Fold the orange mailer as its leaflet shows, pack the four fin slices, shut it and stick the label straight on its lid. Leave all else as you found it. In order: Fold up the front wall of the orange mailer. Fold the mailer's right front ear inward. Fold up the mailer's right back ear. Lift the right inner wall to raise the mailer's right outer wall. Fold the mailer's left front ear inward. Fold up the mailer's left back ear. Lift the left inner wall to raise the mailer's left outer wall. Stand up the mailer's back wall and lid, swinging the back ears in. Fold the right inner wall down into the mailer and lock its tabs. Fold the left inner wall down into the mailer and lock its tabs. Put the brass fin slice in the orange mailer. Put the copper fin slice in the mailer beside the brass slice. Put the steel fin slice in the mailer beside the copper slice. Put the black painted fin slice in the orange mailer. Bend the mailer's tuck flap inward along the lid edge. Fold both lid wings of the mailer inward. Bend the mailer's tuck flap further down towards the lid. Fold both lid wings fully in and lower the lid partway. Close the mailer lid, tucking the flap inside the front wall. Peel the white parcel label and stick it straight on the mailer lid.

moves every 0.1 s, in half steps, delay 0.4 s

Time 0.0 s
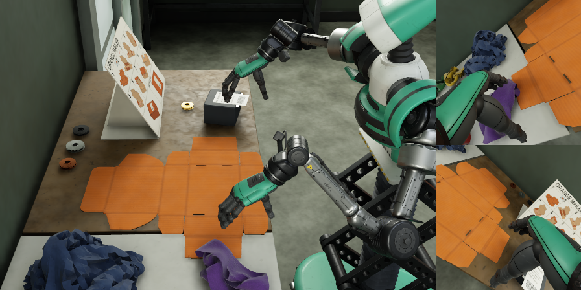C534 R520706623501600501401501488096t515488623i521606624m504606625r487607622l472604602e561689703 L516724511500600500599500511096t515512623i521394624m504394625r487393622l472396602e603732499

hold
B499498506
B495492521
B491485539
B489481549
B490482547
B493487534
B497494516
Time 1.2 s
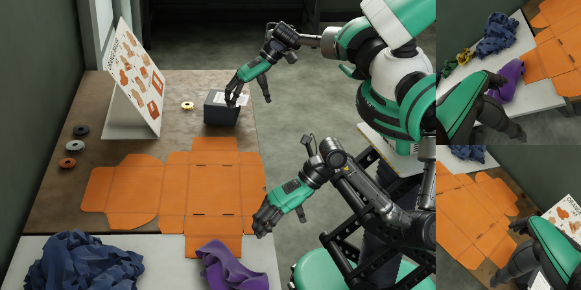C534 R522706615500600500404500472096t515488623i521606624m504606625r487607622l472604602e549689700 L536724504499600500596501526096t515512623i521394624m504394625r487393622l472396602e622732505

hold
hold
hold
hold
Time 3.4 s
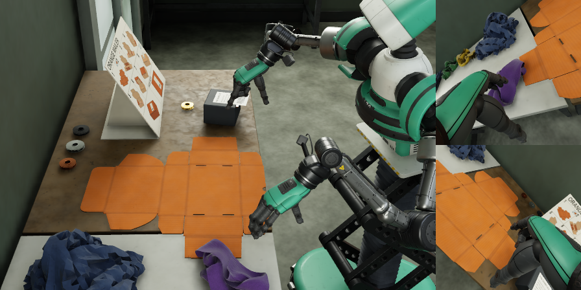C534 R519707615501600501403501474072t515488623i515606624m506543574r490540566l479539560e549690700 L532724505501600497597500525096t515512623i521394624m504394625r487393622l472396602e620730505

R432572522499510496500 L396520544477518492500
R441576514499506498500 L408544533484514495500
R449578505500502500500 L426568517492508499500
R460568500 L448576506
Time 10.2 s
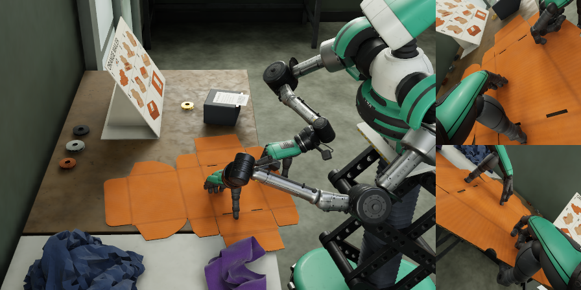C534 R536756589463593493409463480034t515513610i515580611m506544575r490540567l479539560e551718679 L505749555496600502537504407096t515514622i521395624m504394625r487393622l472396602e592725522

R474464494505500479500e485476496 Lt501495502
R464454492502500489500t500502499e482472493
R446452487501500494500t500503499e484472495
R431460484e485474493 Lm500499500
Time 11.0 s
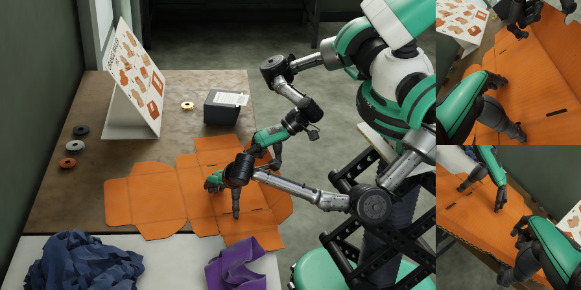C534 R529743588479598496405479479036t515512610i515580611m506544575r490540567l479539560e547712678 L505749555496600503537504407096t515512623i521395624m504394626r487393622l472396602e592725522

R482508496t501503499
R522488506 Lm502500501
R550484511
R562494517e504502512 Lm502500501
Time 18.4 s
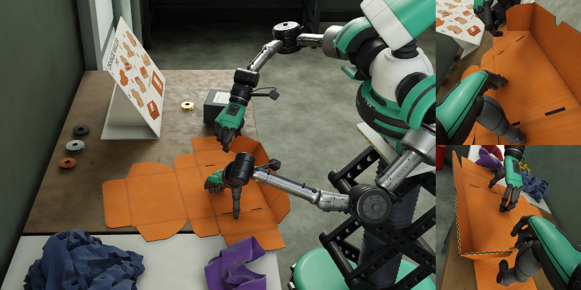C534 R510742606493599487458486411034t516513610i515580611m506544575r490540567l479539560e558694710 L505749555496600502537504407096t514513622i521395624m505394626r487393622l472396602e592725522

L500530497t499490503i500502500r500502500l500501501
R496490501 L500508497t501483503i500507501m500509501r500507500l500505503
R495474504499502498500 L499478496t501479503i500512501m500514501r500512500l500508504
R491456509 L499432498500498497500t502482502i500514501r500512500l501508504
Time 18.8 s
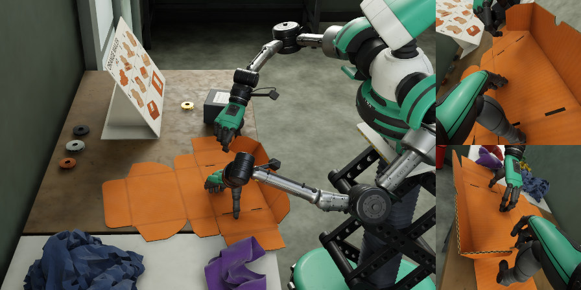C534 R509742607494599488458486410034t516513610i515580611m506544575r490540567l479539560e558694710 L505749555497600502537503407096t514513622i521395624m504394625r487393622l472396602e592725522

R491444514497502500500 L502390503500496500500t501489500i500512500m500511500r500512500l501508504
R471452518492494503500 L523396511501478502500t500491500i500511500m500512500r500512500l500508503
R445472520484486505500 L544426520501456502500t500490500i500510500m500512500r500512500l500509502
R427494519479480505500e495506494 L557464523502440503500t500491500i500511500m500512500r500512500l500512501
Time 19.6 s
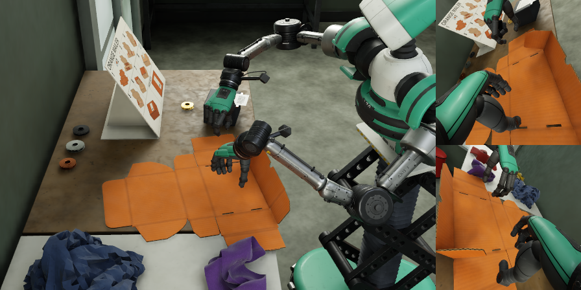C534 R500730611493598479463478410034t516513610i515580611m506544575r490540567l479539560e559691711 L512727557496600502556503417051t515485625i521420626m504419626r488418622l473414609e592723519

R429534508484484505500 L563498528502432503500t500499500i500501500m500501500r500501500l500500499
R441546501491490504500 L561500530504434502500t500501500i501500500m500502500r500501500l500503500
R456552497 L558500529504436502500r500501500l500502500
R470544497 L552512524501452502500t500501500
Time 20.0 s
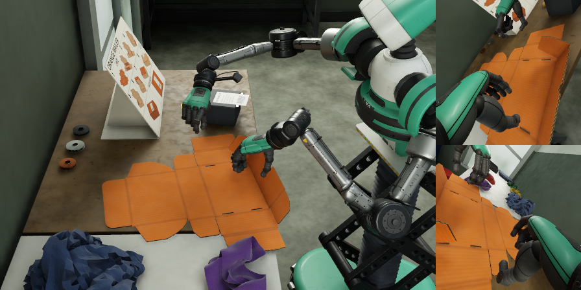C534 R483732614493593463480462410034t516513610i515580611m506544575r490540567l479539560e555697706 L525726563492600502589508454044t515482625i521424625m504423625r488423622l473420609e604733517

R480534497500500500500 L546524519500472500500
R489520495 L528522512499486498500
L511510505
hold
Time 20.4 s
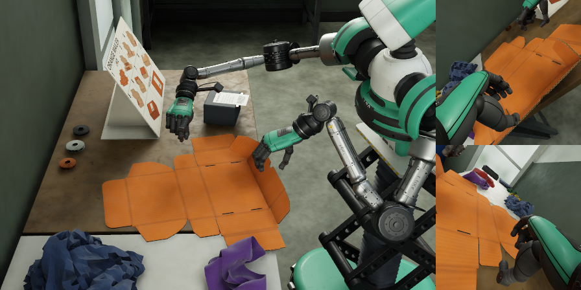C534 R472741614494590457486457411034t516513610i515580611m506544575r490540567l479539560e549704694 L537726568489599500599511500040t515481624i521425625m504426625r488425622l472423609e610738521

hold
hold
hold
hold
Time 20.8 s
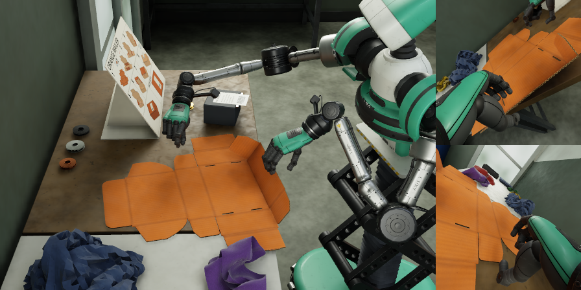C534 R470745613494590457487456411034t516513610i515580611m506544575r490540567l479539560e548706689 L542730570489599499599511509040t515481624i521425625m504426625r488425622l472423609e613741523

R504498502
R506496501
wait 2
R500500500
Lt500499500i500501500m500501500r500501500l500501500
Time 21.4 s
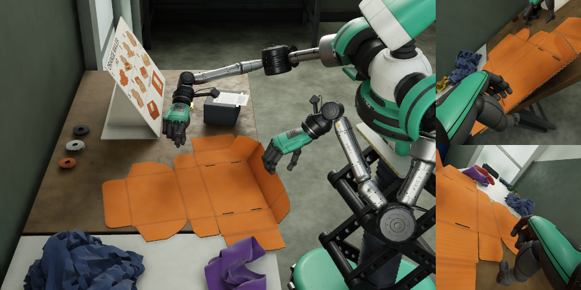C534 R470745613494590457487457411034t516513610i515580611m506544575r490540567l479539560e548706690 L542730570489599499599511509040t515481624i521425625m504426625r488425622l472423609e613740523

L503510500t500495500i500505500m500505500r500505500l500505500
L506524501m500505500r500505500
L499532498t500495500i500505500m500505500r500505500l500505500
L486534495t500496500i500505500m500505500r500505500l500505500
L478536494t500496500i500505500m500505500r500505500l500505500
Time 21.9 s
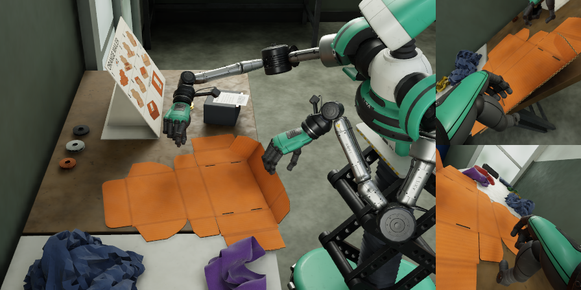C534 R470744613494590457486457411034t516513610i515580611m506544575r490540567l479539560e548706690 L542730570489599499599511509039t515481624i521426625m504427625r488426622l472424609e613740523

L476538495t500496500i500505500m500505500r500505500l500505500
L479532495t500496500i500505500m500505500r500505500l500505500
L484524495t500495500i500505500m500505500r500505500l500505500
L488518497t500495500i500505500m500505500r500505500l500505500
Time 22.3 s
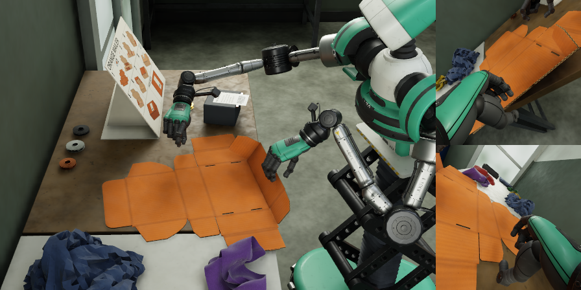C534 R470744613494590457487457411034t516513610i515580611m506544575r490540567l479539560e548706690 L541737569489599499599511509026t515475624i521433625m504434625r488433622l472431609e617742522

L490514497t500495500i500506500m500505500r500505500l500505500
L490512497t499495500i500506500m500506500r500505500l500505500
L490512497t499500500m500506500r500505500l500505500
L490512497t500498499i499503499m500501499r500506500l501506500
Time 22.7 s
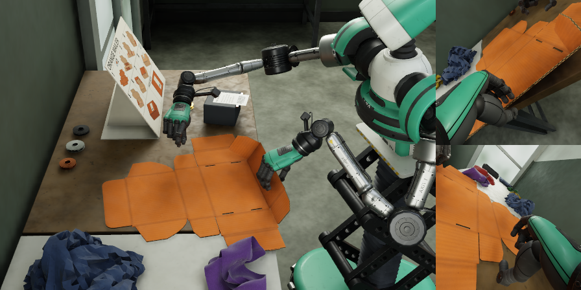C534 R470744613494590457487457411034t516513610i515580611m506544575r490540567l479539560e548706690 L536743569489599499599511509015t515469624i521439626m504440626r488439622l472437609e619742521

L492516499t501486495i499508497m500502498r500506500l501505500
L494514499t503474490i499512495m500504497
Lt503472487i499516493m500507497
Lt503475489r501504498
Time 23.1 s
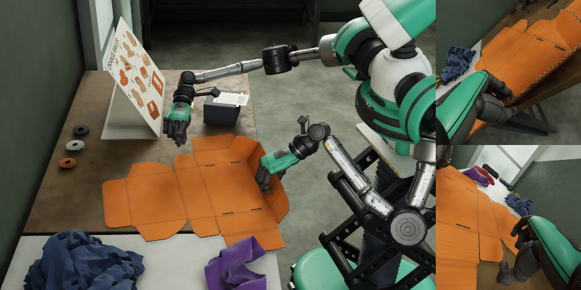C534 R470744613494590457487457411034t516513610i515580611m506544575r490540567l479539560e548706690 L534745568489599499599511509007t515467625i522444626m504446626r488445622l472444609e620742521

Li498516493r501505497l500501500
Lm501506497
hold
R500500500 L502504499
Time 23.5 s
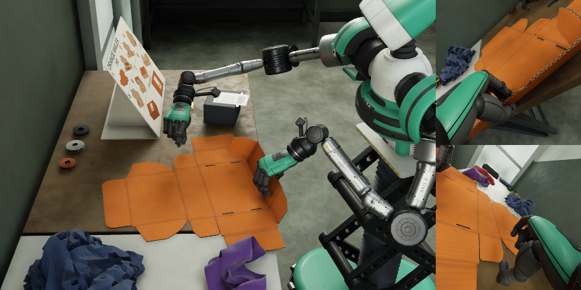C534 R470744613494590457487457411034t516513610i515580611m506544575r490540567l479539560e548706690 L533746568488599499599512509000t516460623i522446625m504447624r487449622l473448609e620742521

R500506497 L502490499502500499500
R501514494 L502472499504500499500
R504520492 L502458499
R504520492e500502497 L502454499504500499500
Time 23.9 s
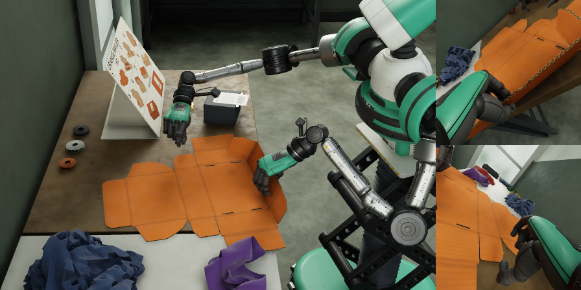C534 R470744613494590457487456411034t516513610i515580611m506544575r490540567l479539560e548706690 L533746568488599499599512509000t515460623i518446625m504447624r488450621l473449609e620742521

R502518493 L500454500506500501500
R502516493 L500458500
R505510484 L500474500503498500500t503477489i502517492r500503498
R506502474
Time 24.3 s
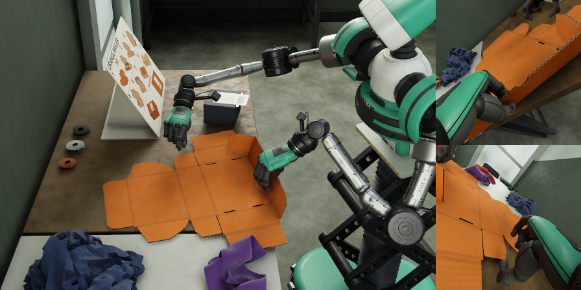C534 R471748612494590457487457411034t516513610i515580611m506544575r490540567l479539560e548707689 L533741568488599501599511509000t515460623i518446625m504447624r488450621l473449609e618742521

R508500470
R508500470 L502500499500500500500
R506498481 L500512500
R503494490503500500500 L500526500497500500500
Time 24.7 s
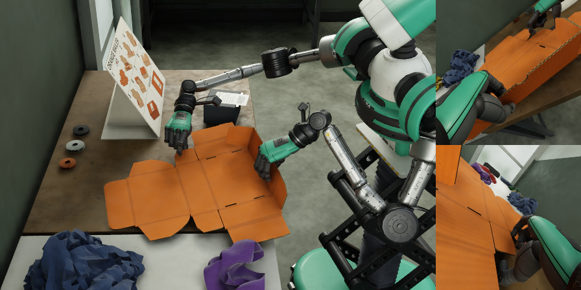C534 R471750609494590457487456411034t516513610i515580611m506544575r490540567l479539560e548708688 L533734568488599504599512510000t515459623i517447625m504448624r487450621l473449609e614741522

R502494496 L501534502496500498500
R500494497504500499500 L501536502496500498500t502477489i503517492
R500496497t499500500 L500538500497500500500
R500496497503500500500 L500538500496500501500
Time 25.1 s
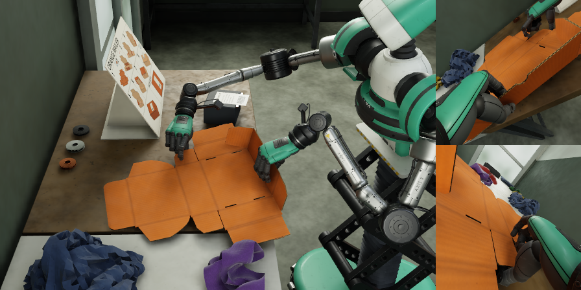C534 R472750604494590457487457411034t516513610i515580611m506544575r490540567l479539560e547708686 L533735568488599504599512509000t515459623i517447624m504448624r487450621l473449609e614741522

R502496496503500500500 L500534500
R502492496504500499500 L501532502496500498500
R503482488513500498500 L502522499t501477489r501501500
R504470475522500496500
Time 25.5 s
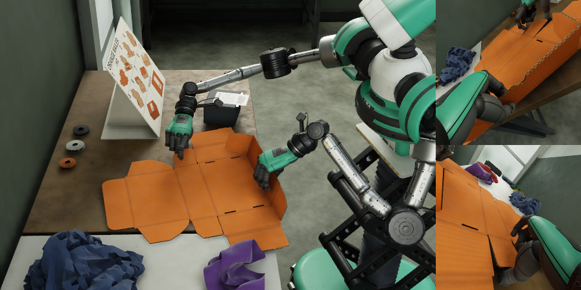C534 R472749604494591460486459410034t515513610i515580611m506544575r490540567l479539560e547707686 L533743568488599501599512509000t515460623i518446625m504448624r487451620l473449609e618742522

R507464458525500497500t501501499
R511466445525500497500 Li501516493m500504499
R514476435518502497500e479466461
R515488429e486480461 Lt503474488i501514494m500505498
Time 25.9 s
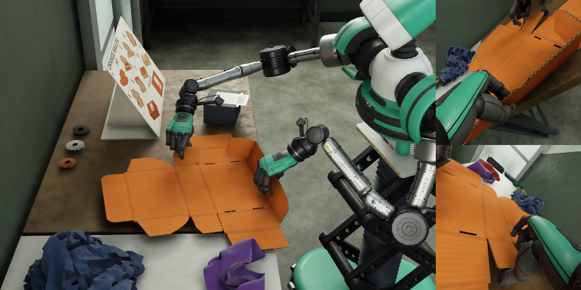C534 R473747602495594466486465407034t515513610i515580611m506544575r490540567l479539560e546705686 L533746568488599499599512509000t515461623i518447624m504448623r488452620l473449609e621743522

R515508432501500502500e492496461
R514524435
R511536447500500500500t501500500
R507538465
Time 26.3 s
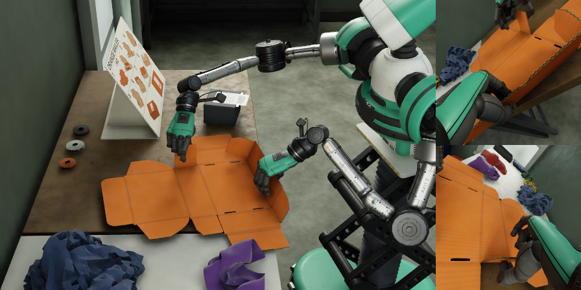C534 R476741591497598480485479403034t515513609i515580611m506544575r490540567l479539560e541697679 L533747568488599499599513509000t517461623i521447624m504449624r488451620l473449609e621743521

R499510498
R490478530
R483462555
R483468565
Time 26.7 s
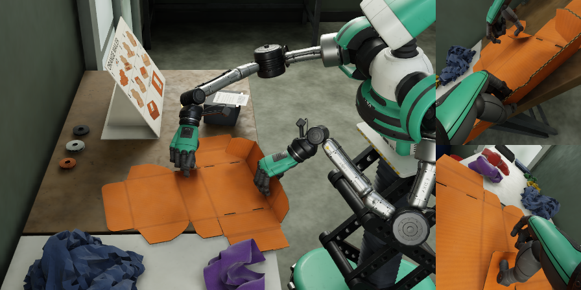C534 R479746579497598480485480403034t516513609i515580611m506544575r490540567l479539560e540698670 L533747567487599499599513509000t518461623i523447624m504449623r488452620l473449609e621742521

R480482571
R480492574497498500500t499500501e507494544
R492478578493492500500
R510456582487486499500t499500500
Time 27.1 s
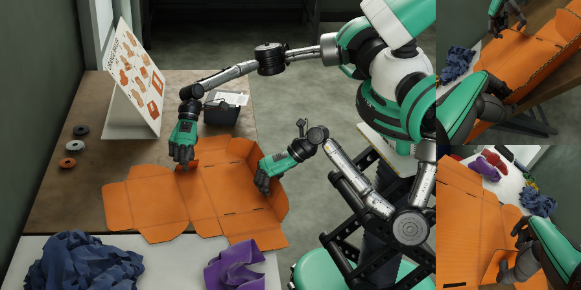C534 R477742585497598480485480403034t516513609i515580611m506544575r490540567l479539560e540698673 L533747567487599499599513509000t518461623i523447624m504449623r488452620l473449609e621742521

R527460594482476499500
R539480608480466497500
R545496613480462497500
R547504612480464497500
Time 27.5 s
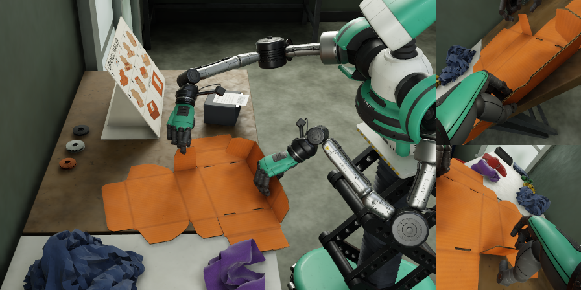C534 R475737601497597476489476404034t515513610i515580611m506544575r490540567l479539560e542696684 L533747567488599499599512509000t518461623i523447624m504449623r488452620l473449609e621743521

R546526603483472497500e533508545
R541550589489480498500e532508541
R533558565
R523552542
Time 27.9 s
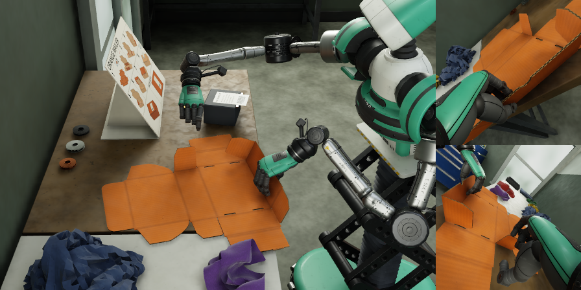C534 R485733623504593463510463408034t515513609i515580611m506544575r490540567l479539560e549698697 L533747567487599499599513509000t518461623i523447624m504449623r488452620l473449609e621743521

R511528522
R503512508
hold
hold
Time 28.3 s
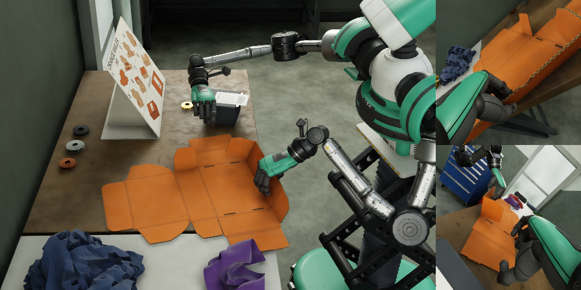C534 R494742639509590457521456412034t515513609i515580611m506544575r490540567l479539560e557701706 L533747567487599499599513509000t518461623i523447624m504449623r488452620l473449609e621743521

hold
hold
R496502498
hold
R497502500
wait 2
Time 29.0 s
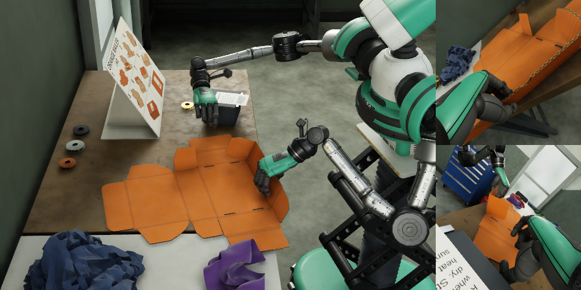C534 R495744641510590458521457412034t515513609i515580611m506544575r490540567l479539560e558701708 L533747567487599499599513509000t518461623i523447624m504449623r488452620l473449609e621743521

R495510496499498498500 L500502503502500496500
R494518492 L501488502503500498500
R493522488500496500500 L500474500504502499500
R496520488 L500462500506502501500
R497516490500496500500 L502460499506500501500
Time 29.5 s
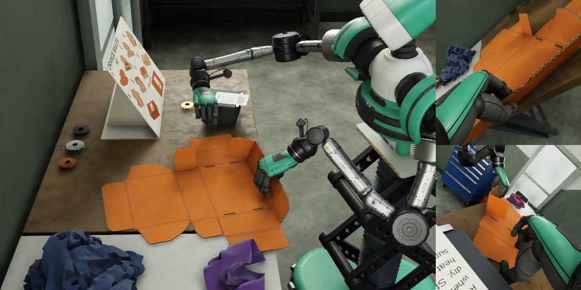C534 R494744641510590458521457412034t515513609i515580611m506544575r490540567l479539560e558701707 L533747567488599499599512509000t518461623i523447625m504449623r488452620l473449609e621743521

R499514491 L502466499
R501508482 L500480500503500500500
R507504472 L500492500
R509500469
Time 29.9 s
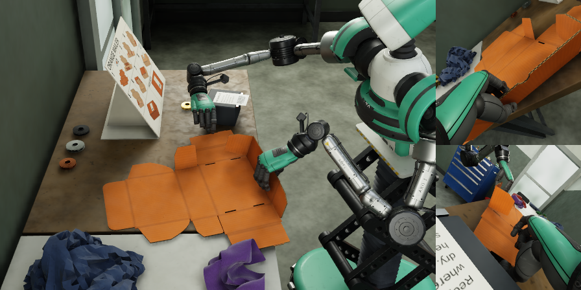C534 R493749638511590458523456413034t515513609i515580611m506544575r490540567l479539560e556703704 L533741568488599503599512509000t519460623i523447625m504449624r488451621l473449609e619742522

R509498471 L502502499
R506494481 L500514500497500500500
R504490492 L500528500
R502488499 L500536500496500498500
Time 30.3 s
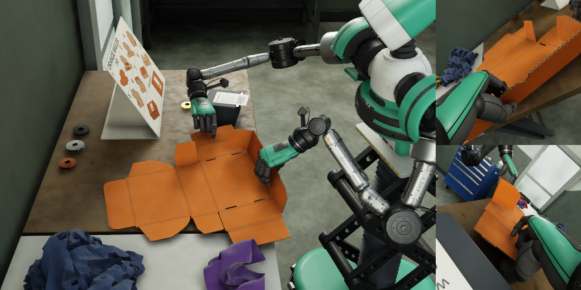C534 R494750634512590458523456413034t515513609i515580611m506544575r490540567l479539560e555705702 L533737568488599504599512510000t519460623i524447625m504449624r488451621l473449609e617742522

R500488500 L501538502496500498500t500475488r500502499
R499488498 L500536503496500498500
R500486497 L500532500496500498500
R503470490 L500520500
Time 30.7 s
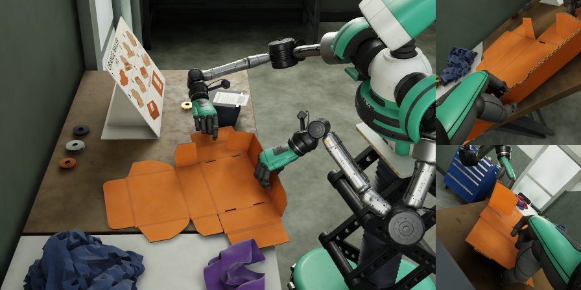C534 R495749631512590458523456413034t515513609i515580611m506544575r490540567l479539560e555705702 L533741567488599502599512509000t519460623i524447625m504449624r488451621l473449609e618742522

R504454482497500500500e496482505 L502520499
R506448471496500498500t501500500
R508448464
R511452455503500500500 L499518498
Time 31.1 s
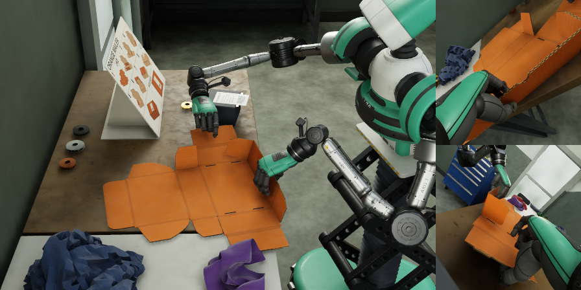C534 R495746630512590458523456413034t515513609i515580611m506544575r490540567l479539560e555704702 L533746568488599500599512509000t519460623i523447625m504449623r488452620l473449609e621743522

R512458449512500503500
R515466439521500505500t500501500
R518470430526500508500
R519474421526500508500e471472467
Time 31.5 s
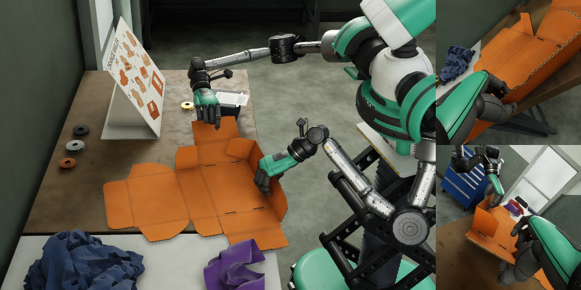C534 R497735624512589456523455414034t516513609i515580611m506544575r490540567l479539560e554701703 L533746568488599500599512509000t519460623i523447625m504449623r488452620l473449609e621743522

R520478419522500506500
R521486417515500504500
R523494416508500501500
R521504417
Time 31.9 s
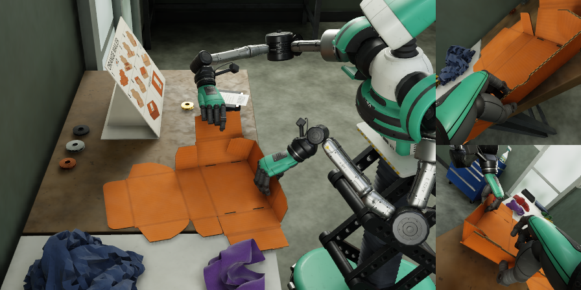C534 R500728611508595471525469408034t516513609i515580611m506544575r490540567l479539560e551698699 L533746568488599500599512509000t519460623i523447625m504449623r488452620l473449609e621743522

R519514421r500500499e484502457
R520522429t499503499
R516524444t499506498
R504514482t499508497
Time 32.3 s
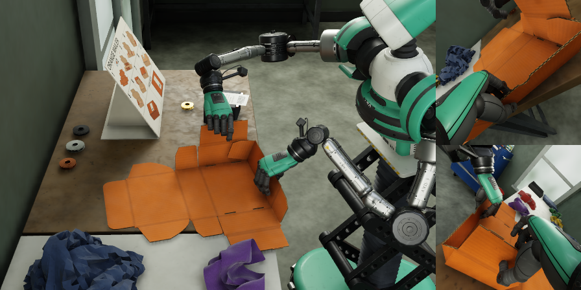C534 R505725594506598480526480406035t516512610i515580611m506544575r490540567l479539560e545694690 L533746568488599500599512509000t519460623i523447625m504449623r488452620l473449609e621743522

R486492532t500504498
R477482567t501502499
R472484580497500500500
R471492586493500498500t500499501
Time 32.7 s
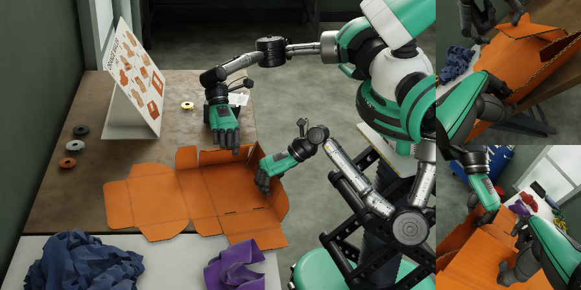C534 R508729582506598481526480406034t515513609i515580611m506544575r490540566l479539560e541695682 L533747568488599500599512509000t519461623i523448624m504450623r488452620l473449609e621743522

R471502588489500495500t499498501e525502554
R469512590484500495500t499498501e528506552
R469516590480500493500e531514546
R472518580482500493500e525512534
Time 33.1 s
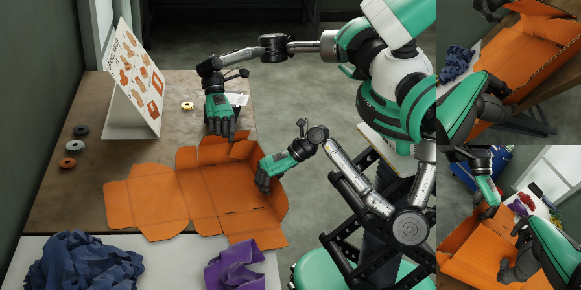C534 R504724595505598479526478406031t516516608i515580611m506544574r490540566l479539560e544694689 L533747568488599500599512509000t519461623i523448624m504450623r488452620l473449609e621743522

R477510564
R484484539
R490460520506500501500
R494448512510500500500
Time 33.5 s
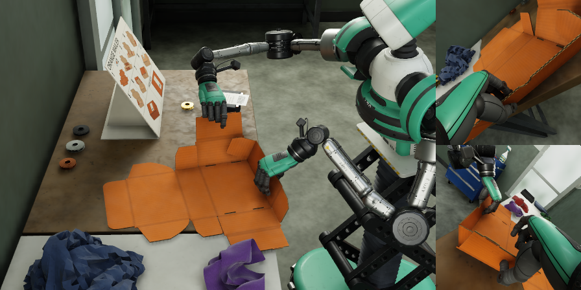C534 R500726614509594467524466409033t515514609i515580611m506544574r490540566l479539560e550696699 L533747568488599500599512509000t519461623i523448624m504450623r488452620l473449609e621743522

R496448508511500502500
R495468504
hold
hold
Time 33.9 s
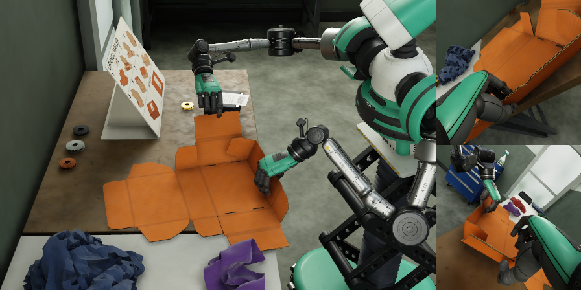C534 R497721621509594467524466409033t515514609i515580611m506544575r490540566l479539560e552695703 L533747568488599500599512509000t519461623i523448624m504450623r488452620l473449609e621743522

hold
hold
L498504501499500498500
L496494508500498500500
L488490524500496500500
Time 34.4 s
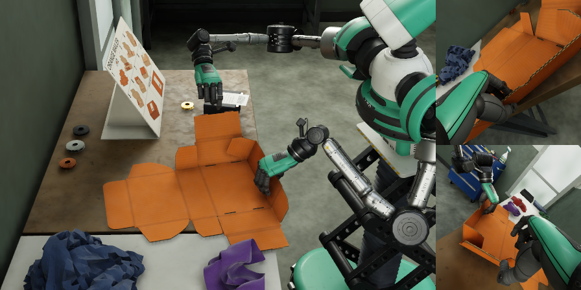C534 R497715623508595470525469408033t515514609i515580611m506544575r490540566l479539560e551692702 L533747568488599500599512509000t519461623i523448624m504450623r488452620l473449609e621743522

L483488537500494500500
L479492545500492500500
L477498547500492500500
L482510536500494500500
L490518520500496500500e491500511
